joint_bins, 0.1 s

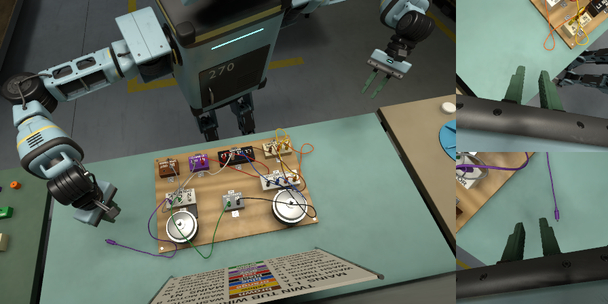R joints 73 95 -65 107 -88 83 -33, 342 -542 160, 7 2 -100, 72 -70 3, 23. L joints 70 88 -52 119 114 -69 138, 378 343 230, 21 -53 -82, -93 -36 -1, 23. Torso joints 503. Base. Camera 701 -305 916, -44 18 -88, 46 89 -5

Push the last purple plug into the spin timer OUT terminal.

127 110 126 113 106 149 125 54 128 128 128 128 128 128 128 53 128 128 128 128
